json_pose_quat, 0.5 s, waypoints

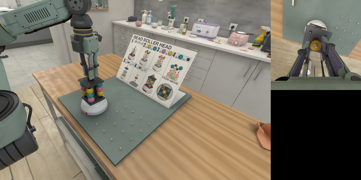R 549 80 202, 0 0 -100, 13 -99 0, 29. Base. Camera 241 -349 470, 69 44 -57, 57 -82 6
{"arm": {"position": [0.549, 0.080, 0.202], "rotation": [0.001, 0.998, 0.066, 0.001], "gripper": 0.029}, "base": [0.000, 0.000, 0.000]}

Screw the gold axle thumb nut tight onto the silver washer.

{"arm": {"position": [0.550, 0.081, 0.202], "rotation": [0.002, 0.890, -0.455, 0.000], "gripper": 0.020}}
